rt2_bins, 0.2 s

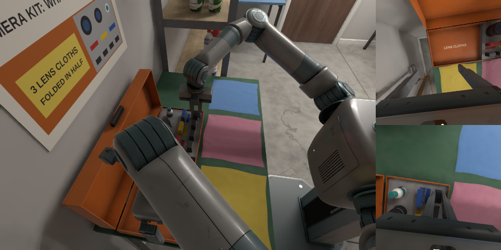R 611 -190 851, 0 -14 -99, -100 0 0, 20. L 622 283 1019, 0 0 -100, 0 -100 0, 128. Base. Camera 535 423 1503, 12 -64 -76, -99 -16 -2

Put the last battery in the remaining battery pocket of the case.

0 129 128 128 128 128 128 186 128 128 128 128 128 128 0 128 128 128
